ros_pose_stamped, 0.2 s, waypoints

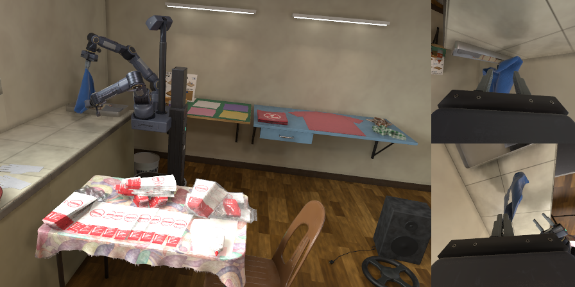R 503 120 398, 25 7 -97, -96 17 -23, 2. L 396 291 168, 54 -70 -47, 80 61 0, 45. Base. Camera -667 2417 823, 7 -93 -36, -99 -11 8
right_pose: {position: {x: 0.5034, y: 0.1204, z: 0.3981}, orientation: {x: -0.641, y: 0.756, z: -0.054, w: 0.118}}
right_gripper: {position: 0.0017}
left_pose: {position: {x: 0.3964, y: 0.2908, z: 0.1683}, orientation: {x: 0.382, y: 0.769, z: -0.226, w: 0.461}}
left_gripper: {position: 0.0452}
base: {forward: 0.0000, left: 0.0000, turn_left: 0.000}

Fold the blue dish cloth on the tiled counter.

right_pose: {position: {x: 0.5041, y: 0.1193, z: 0.3995}, orientation: {x: -0.641, y: 0.756, z: -0.056, w: 0.119}}
right_gripper: {position: 0.0001}
left_pose: {position: {x: 0.3960, y: 0.2899, z: 0.1683}, orientation: {x: 0.382, y: 0.767, z: -0.226, w: 0.463}}
